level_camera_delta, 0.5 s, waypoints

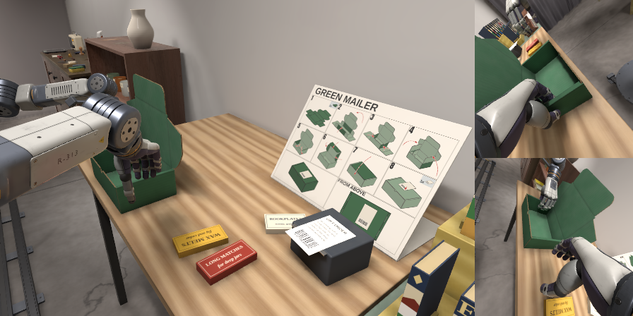R -219 360 604, 0 100 7, -3 -7 100, 70, tips 15 5 124, 21 89 125, 4 89 125, -13 90 122, -27 90 109. L -372 444 922, 0 100 -1, -59 1 80, 4, tips 15 -39 123, 21 -58 124, 4 -59 124, -12 -59 120, -27 -60 109. Base. Camera 1293, 0 44 90, 100 0 0

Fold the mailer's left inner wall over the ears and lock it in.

R516507478501518500501t500500500i500500500m500500500l499501500 L519505523500501500496t503479491i500514494m500505498r500503499l500500500
